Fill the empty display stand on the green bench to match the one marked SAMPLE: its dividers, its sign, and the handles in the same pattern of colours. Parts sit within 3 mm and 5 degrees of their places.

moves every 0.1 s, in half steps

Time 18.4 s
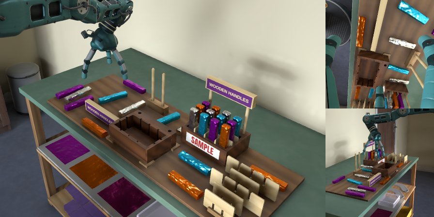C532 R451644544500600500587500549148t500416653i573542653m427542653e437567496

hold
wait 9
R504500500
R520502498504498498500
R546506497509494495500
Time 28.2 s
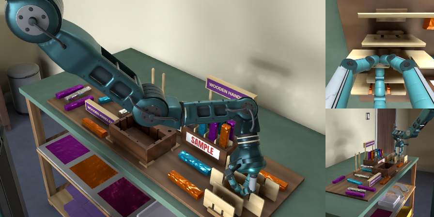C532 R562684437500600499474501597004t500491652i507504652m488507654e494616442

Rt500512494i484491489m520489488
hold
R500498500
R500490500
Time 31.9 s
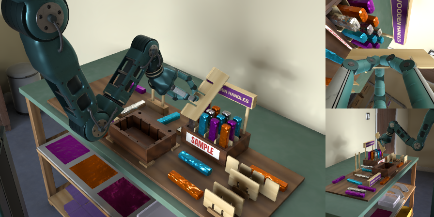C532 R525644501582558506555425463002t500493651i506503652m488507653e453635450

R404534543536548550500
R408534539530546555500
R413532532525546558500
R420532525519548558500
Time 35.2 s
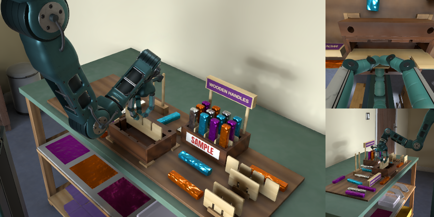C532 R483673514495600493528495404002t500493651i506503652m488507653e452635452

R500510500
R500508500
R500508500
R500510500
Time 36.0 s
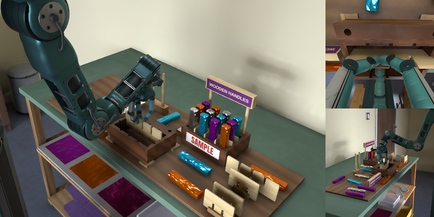C532 R483677514495600493528495404002t500493651i506503652m488507653e452635451

R500510500
R500510500
R500510500
R500510498
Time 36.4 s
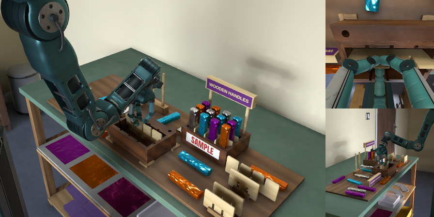C532 R483679514495600493528495404002t500493651i506503652m488507653e451636450

R500510500
R500508500
R500504500
R500502500
hold
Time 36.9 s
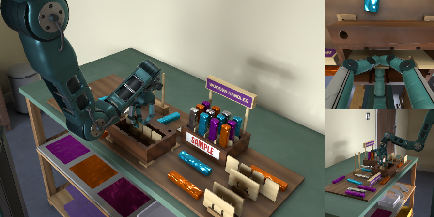C532 R483681514495600493528495404002t500493651i506503651m488507653e451636450

hold
Rt500508495i488493491m517490489
R500500500t500500498i497498496m509495494
Rt500491501i507504500m499501498
Rt500489502i510506502m496502500
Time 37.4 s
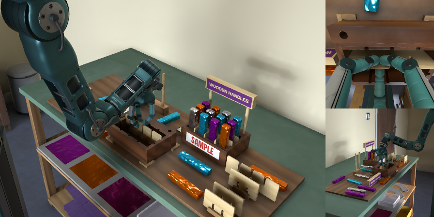C532 R483681514495600493528495404009t500488651i509505651m487508652e451636450

R500498500t500489502i511506502m496503500
R500496500t500495501m496502500
R500490500t500499500i502501500m498501500
R500482500
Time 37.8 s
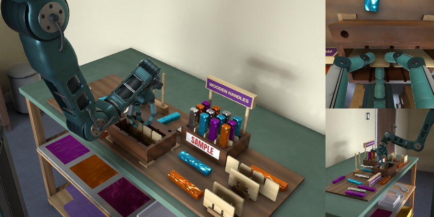C532 R483680514495600493528495404023t500480653i517510652m483510652e451636450

R500470500
R500462500
R500474500
hold
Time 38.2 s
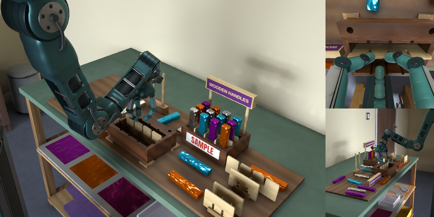C532 R483674514495600494528495404022t500481652i517510652m483510653e452635451

hold
hold
R517492486498498498500
R535482470496498498500
R550476458492496499500
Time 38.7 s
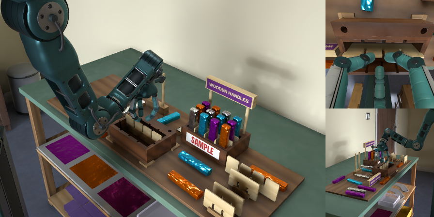C532 R486672511496600492529494404022t500481652i517510652m483510653e453635451

R561474449488492499500
R574474439490494499500
R583476434491498495500
R589484434495500491500
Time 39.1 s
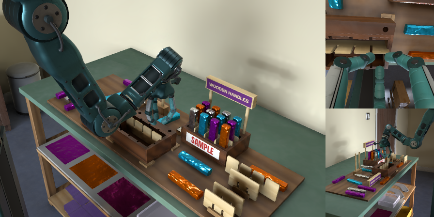C532 R502667498498599485532487406022t500481652i517510652m483510653e462633452

R593490433499502488500
R595496435501504488500
R598498437499504490500
R598498439497502492500
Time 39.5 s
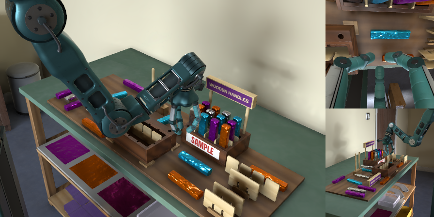C532 R523666484505599485529484406022t500481652i517510652m483510653e470630448

R598498439497498492500
R598500439497496494500
R598502441498494496500
R601510446499496494500
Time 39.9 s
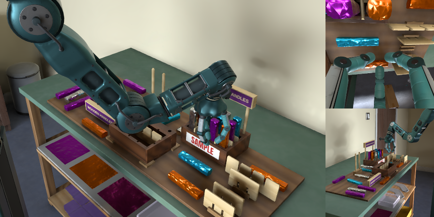C532 R544666470509598484531482407022t500481652i517510652m483510653e484623445

R600518455501500492500
R591524468499504490500
R578526479499506488500
R563524487499506488500
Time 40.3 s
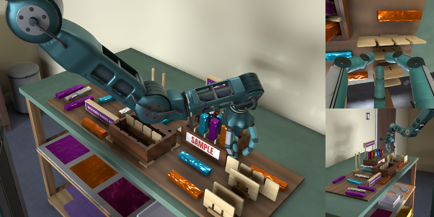C532 R564671462514598483528480406022t500481652i517510652m483510653e496614443

R545520493499506488500
R524510497
R508502501
hold
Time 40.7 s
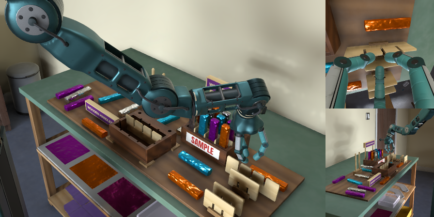C532 R571673461518597482524478406022t500481652i517510652m483510653e499610443

hold
hold
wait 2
R500502502
hold
